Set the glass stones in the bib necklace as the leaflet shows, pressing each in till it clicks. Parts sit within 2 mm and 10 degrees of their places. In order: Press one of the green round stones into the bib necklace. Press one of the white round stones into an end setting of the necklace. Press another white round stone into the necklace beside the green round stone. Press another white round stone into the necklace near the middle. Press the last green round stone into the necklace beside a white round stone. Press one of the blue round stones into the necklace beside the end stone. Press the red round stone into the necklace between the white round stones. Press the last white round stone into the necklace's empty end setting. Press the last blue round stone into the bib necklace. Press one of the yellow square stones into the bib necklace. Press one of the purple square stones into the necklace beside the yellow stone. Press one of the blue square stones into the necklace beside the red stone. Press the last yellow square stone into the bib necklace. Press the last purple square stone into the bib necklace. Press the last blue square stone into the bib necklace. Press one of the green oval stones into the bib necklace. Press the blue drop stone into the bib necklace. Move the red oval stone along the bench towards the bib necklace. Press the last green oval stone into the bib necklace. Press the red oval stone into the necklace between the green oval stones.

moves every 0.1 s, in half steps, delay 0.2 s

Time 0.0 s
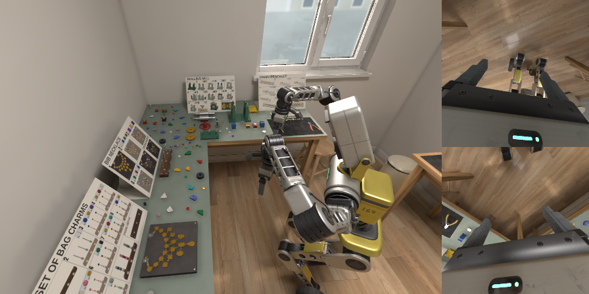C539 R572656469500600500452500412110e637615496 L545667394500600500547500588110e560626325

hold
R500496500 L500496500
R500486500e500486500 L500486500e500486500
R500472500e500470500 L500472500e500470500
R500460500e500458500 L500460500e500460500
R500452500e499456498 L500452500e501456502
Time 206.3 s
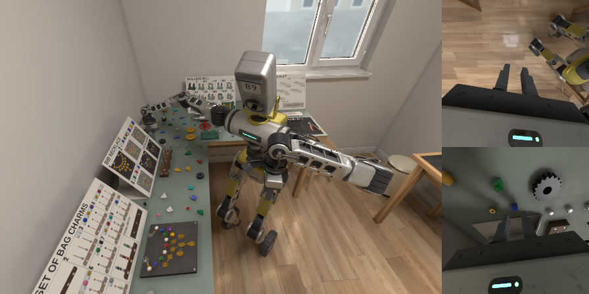C539 R378716528505594466599500515025e443639538 L538645362499600500514500599024e606612352

R500504500
hold
hold
R500500500500500500475
hold
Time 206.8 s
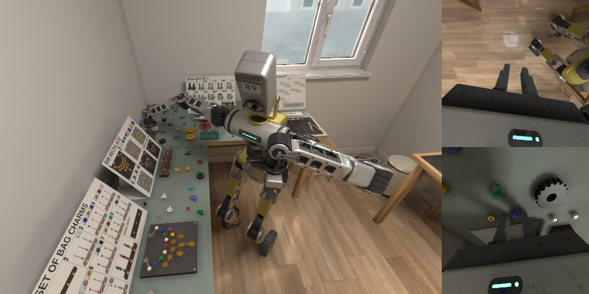C539 R378719528505594466599500514025e442640537 L538645362499600500514500599024e606612352

hold
hold
R500498500
R500490500
R501482502
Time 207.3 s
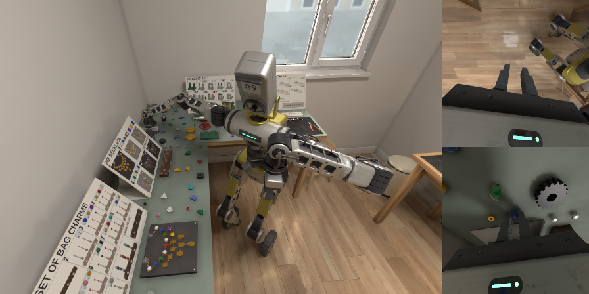C539 R378719528505594466599500514015e442640537 L538645362500600500514500599024e606612352

R505472507
R508462511
R516452518
R518442522
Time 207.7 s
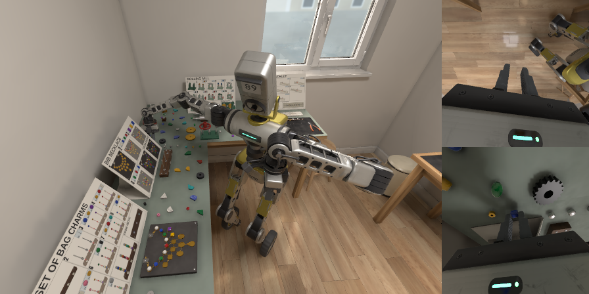C539 R379716528504594466599500514015e444640539 L538645362500600500514500599024e606612352

R515416511
R517396496500498500500e532484524
R537404466500494500500e544486530
R563430440499490498500e554488535
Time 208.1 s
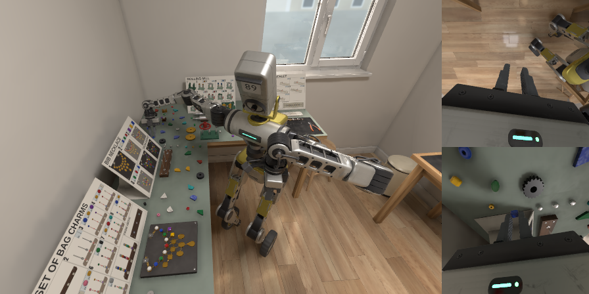C539 R382703532504594466599501514015e450637544 L538645362500600500514500599024e606612352

R582462422499480498500e555492532
R590486413499472498500e547494525
R593500409499468498500e541498520
R593502409499468498500e529500513
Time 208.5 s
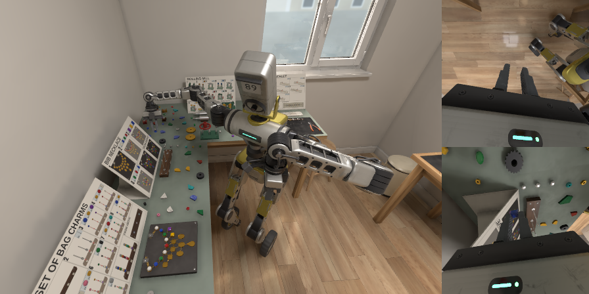C539 R393687521507594467598501522015e461635551 L538645362500600500514500599024e606612352

R590504406499470498500e517500507
R584504401498470497500
R568502392498468497500
R552500384499468498500e444508473
